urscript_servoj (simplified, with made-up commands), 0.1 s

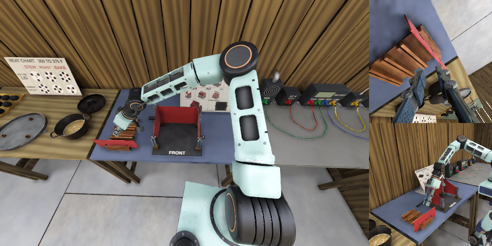R joints -7 63 69 107 105 -29 -150, 286 547 157, -8 57 -82, -97 14 19, 26. Torso joints 403. Head 11 54. Camera -8 149 729, 58 11 -81, 19 -98 0
servoj([-0.1140, 1.1071, 1.2025, 1.8679, 1.8392, -0.5068, -2.6239])
rq_move(207)
set_torso([0.403])
set_head([0.1921, 0.9437])

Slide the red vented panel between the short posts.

servoj([-0.1377, 1.1096, 1.1418, 1.9022, 1.6607, -0.3539, -2.5943])
